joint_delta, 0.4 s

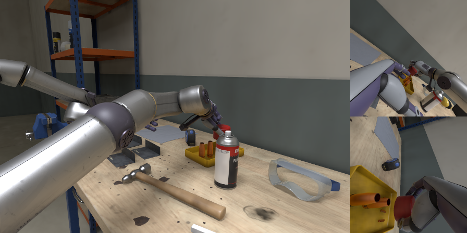R joints -10 65 33 -35 22 -31, 865 -195 1001, 58 -38 -72, 71 67 21, 59, tips 17 12 137, 26 86 138, 5 89 138, -11 28 70. L joints -4 42 79 89 40 -41, 640 -9 1043, 0 -98 -19, -100 0 -1, 100, tips 16 7 137, 28 -109 138, 5 -110 138, -17 -110 134. Camera 131 -528 1221, 78 59 -20, 60 -80 1

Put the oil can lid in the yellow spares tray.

R508510513484479517485t501534493i499483497m500484496r500500500 L500501499500500500500t500500500i500500500m500500500r500500500
